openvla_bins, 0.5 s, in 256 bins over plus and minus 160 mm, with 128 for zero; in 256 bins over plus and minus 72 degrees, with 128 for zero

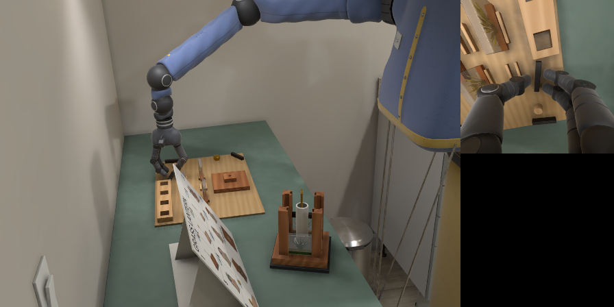R -225 61 1842, 6 90 42, -99 -2 17, 20, tips 0 -22 177, 15 20 178, -15 21 178. Base. Camera 850, -6 -91 -41

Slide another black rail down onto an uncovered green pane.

128 137 132 128 129 128 33 128 128 128 128 128 128 128 128 128 128 128 128
